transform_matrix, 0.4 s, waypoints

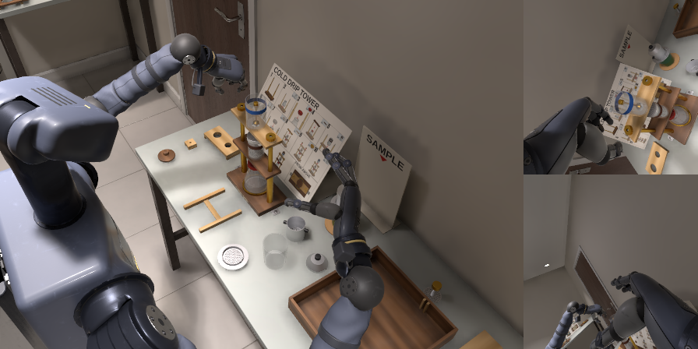R 469 -98 570, -24 97 -5, 87 24 43, 96, tips 15 -12 123, 21 106 124, 4 106 125, -13 107 122, -28 104 102. L 569 417 403, 16 36 -92, -93 37 -2, 21, tips 15 -22 124, 16 -72 125, 6 -44 74, -10 -40 66, -22 -39 59. Base. Camera 70 -591 1251, 35 59 -73, 86 -51 0
right matrix: -0.429 0.872 -0.237 0.469 -0.054 0.237 0.970 -0.098 0.902 0.429 -0.055 0.570; gripper: 0.096; thumb: 0.015 -0.012 0.123; index: 0.021 0.106 0.124; middle: 0.004 0.106 0.125; ring: -0.013 0.107 0.122; little: -0.028 0.104 0.102
left matrix: -0.337 -0.927 0.163 0.569 -0.853 0.374 0.364 0.417 -0.399 -0.016 -0.917 0.403; gripper: 0.021; thumb: 0.015 -0.022 0.124; index: 0.016 -0.072 0.125; middle: 0.006 -0.044 0.074; ring: -0.010 -0.040 0.066; little: -0.022 -0.039 0.059
base: 0.000 0.000 0.000

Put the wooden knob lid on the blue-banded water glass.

right matrix: -0.429 0.872 -0.237 0.469 -0.054 0.237 0.970 -0.098 0.902 0.429 -0.054 0.570
left matrix: -0.166 -0.983 0.077 0.518 -0.895 0.183 0.408 0.476 -0.415 -0.002 -0.910 0.286; index: 0.015 -0.071 0.125; little: -0.021 -0.039 0.059
